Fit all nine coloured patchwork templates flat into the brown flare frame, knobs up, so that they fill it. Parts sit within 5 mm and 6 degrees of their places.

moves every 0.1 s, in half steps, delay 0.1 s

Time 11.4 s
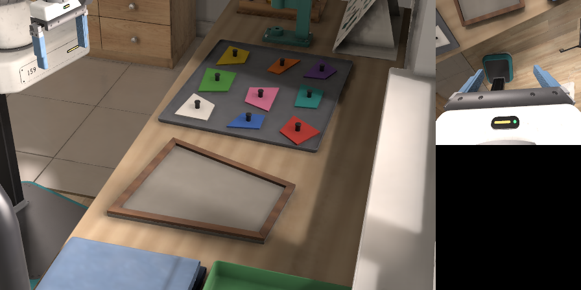C535 R424674582500600500446500416110e382572653

hold
B503500504
B511500513
B521501527
R506502499 B531501542
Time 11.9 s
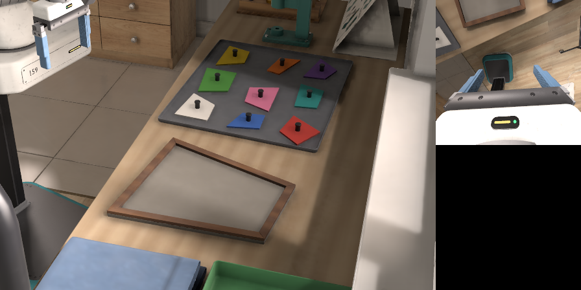C535 R427673581500600500447500415110e384572652

B539501555
B545503566
B547503573
R504500501 B545503572
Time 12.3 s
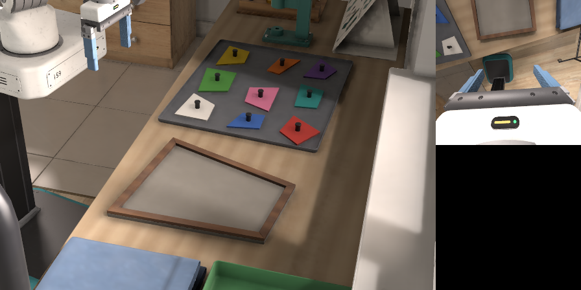C535 R453674582500600500457500410110e400572648

B540504567
B533506556
B523507538
R498500500 B511508518
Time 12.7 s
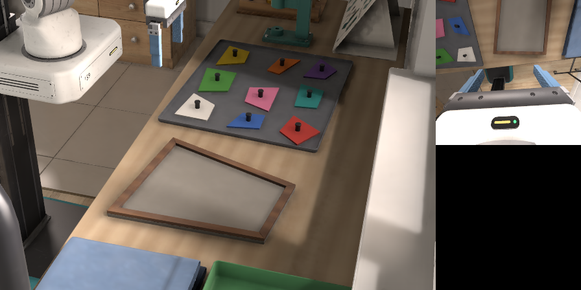C535 R481674589499600500472500404110e419572645

R492498497
R494498499
hold
hold
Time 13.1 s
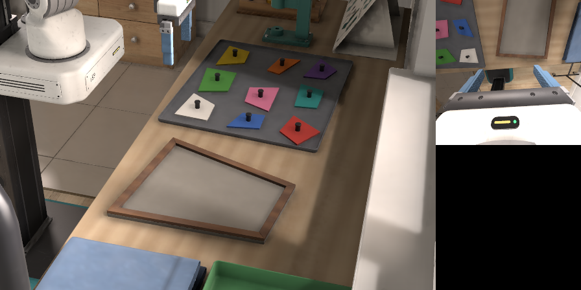C535 R483674589500600500474500404110e422572645

R502500504500500500460 B500500500
R508500513500502498460
R526504529500506500460
R542514547500510500460
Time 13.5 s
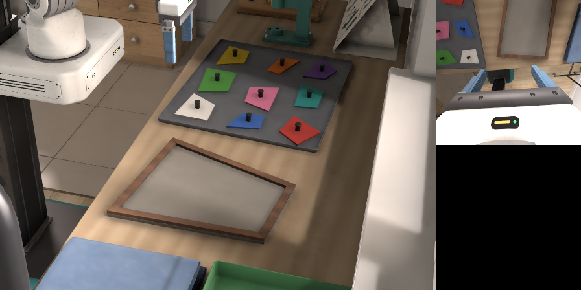C535 R485674591500600500472500404096e422572645

R558534565500512500460
R568556578500516500460
R575576583502516500461
R575586585502516500500
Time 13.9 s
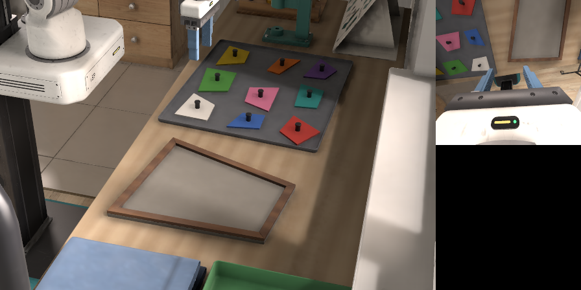C535 R497682604499600500463499407060e429574646

R573590584502518498500
R573590584500518498500
R573590584500518498500
R573592582502516500500
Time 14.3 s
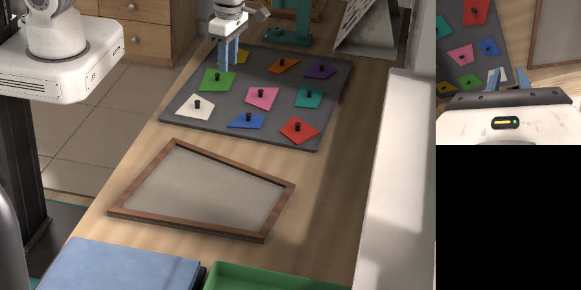C535 R513701621499600500452499412034e445580646

R561592569502514500500
R547590553500510498500
R528590533500506498500
R514588516
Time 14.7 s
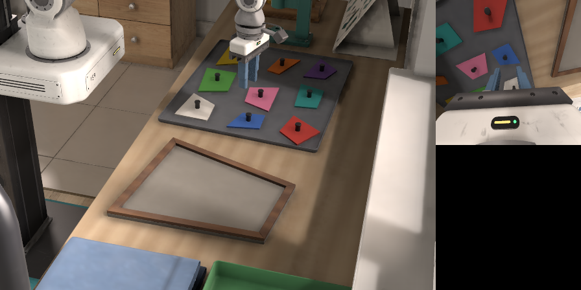C535 R525719634499600500445499417034e463590649

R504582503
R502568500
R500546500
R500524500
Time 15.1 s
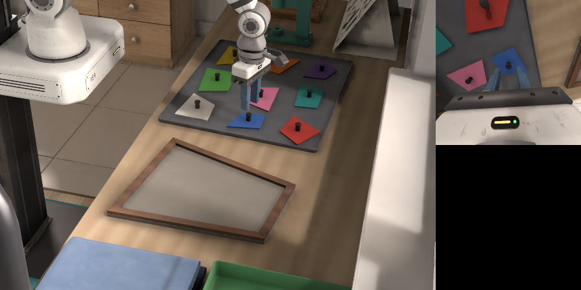C535 R526735635499600500444500417034e473599647

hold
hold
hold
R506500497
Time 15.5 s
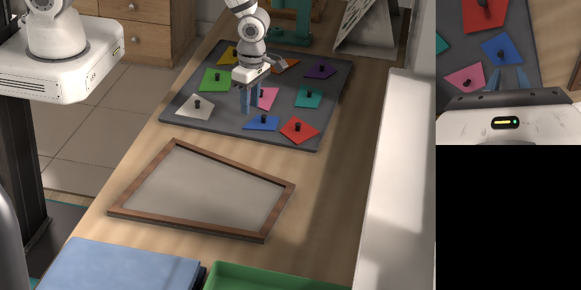C535 R526737635500600500444500417034e475601647

R516500496
R534500494
R545500492
R541498493
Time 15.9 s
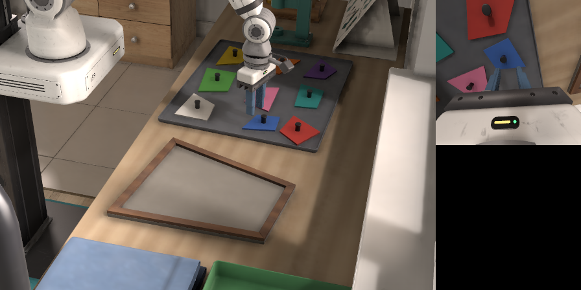C535 R530737634500600500444500417034e476603647

R526498495
R510498497
hold
R500500500
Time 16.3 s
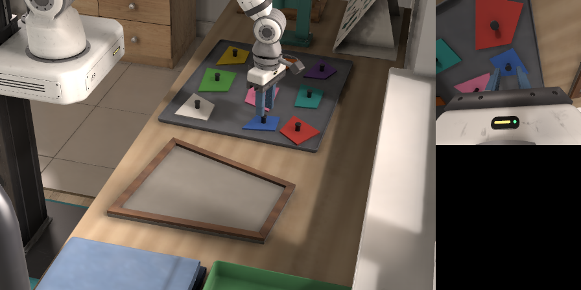C535 R535737633500600500444500417034e478606646

hold
R500500500
R500506500
R500514500
R500524500
R498530500500502500494
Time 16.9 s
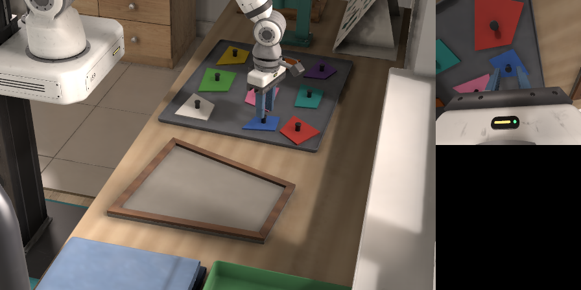C535 R535739633500600500444500417034e479606646

R498528500
R500520500
hold
hold
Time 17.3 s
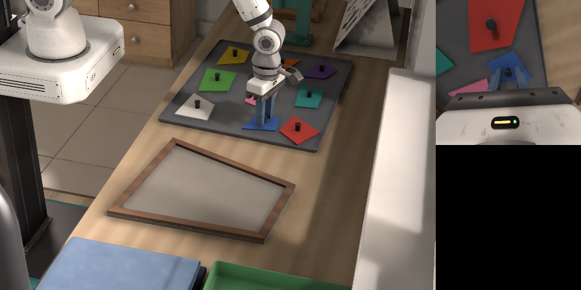C535 R535744633500600500443500418028e482610645

hold
R498500500500500500472
hold
hold
hold
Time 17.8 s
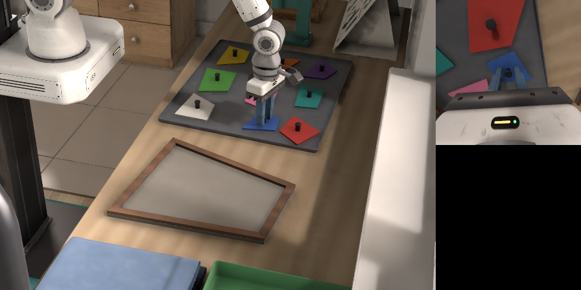C535 R535744633500600500443500418021e482610645

hold
hold
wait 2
R500492500
R500482498
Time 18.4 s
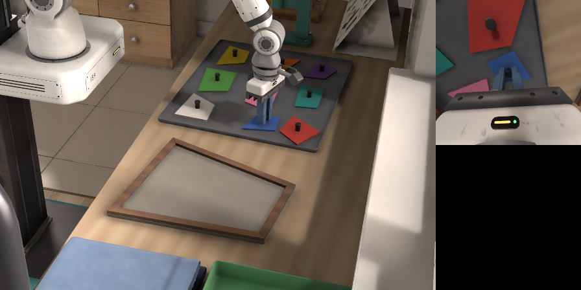C535 R535744633500600500443500418014e482610645

R498462486
R496446468
R492440434500502500500
R488444405500504500500
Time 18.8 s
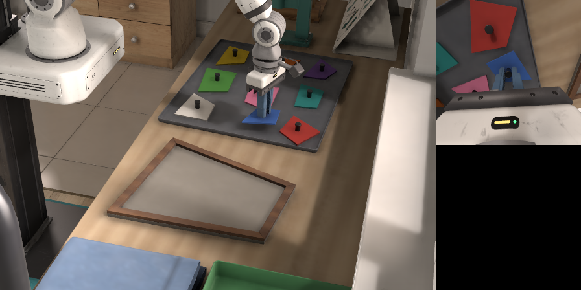C535 R535736629500600500443500418014e478606644

R487464379500506500500
R485482365500508500500
R485496359500508500500
R485498359498506500500
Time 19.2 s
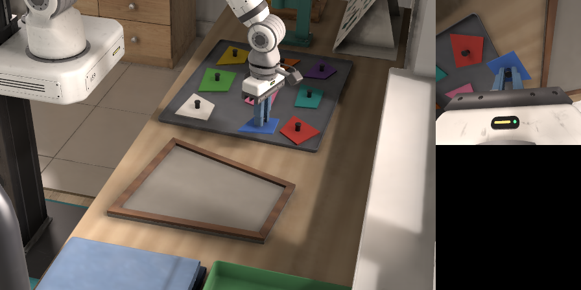C535 R531729604500600501440501420014e472604633

R483500361498506500500
R483500361498506500500
R483500359500506500500
R485500359500506500500
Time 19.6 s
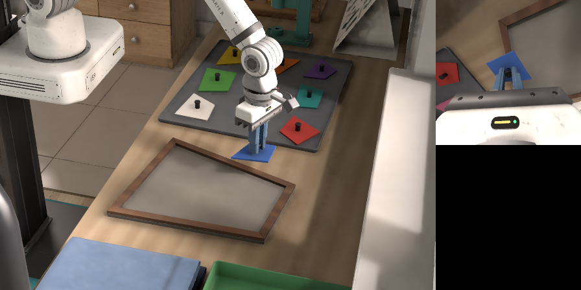C535 R527729575500600501436500423014e469610618

R485502361498508500500
R485506365498508500500
R485518381
R488532405498504498500
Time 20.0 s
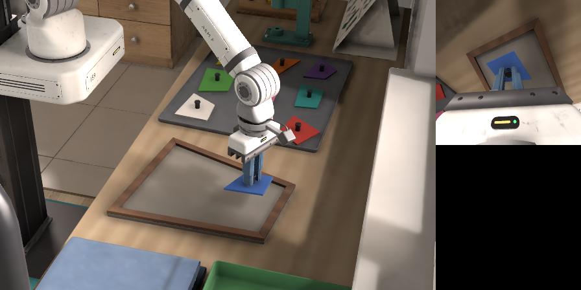C535 R523730547500600501432500426014e467621603

R492542438
R498540468498502500500
R501530490
R502516498
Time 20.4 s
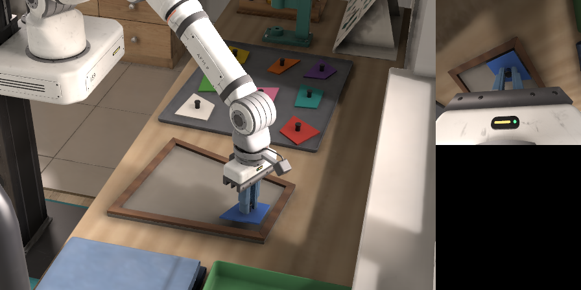C535 R522738535500600500431500427014e467633595

R500506500
hold
hold
R498502502
R496506502
